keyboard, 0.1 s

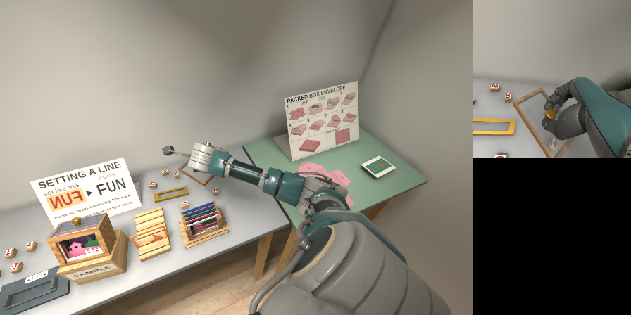R -150 609 543, -26 96 10, 8 -8 99, 13, tips 16 33 124, 24 59 125, 6 63 125, -10 41 56, -22 41 51. Base. Camera 775, 0 72 70, 100 0 0

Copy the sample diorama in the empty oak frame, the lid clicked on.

> d2 r1 s9 q4 x13
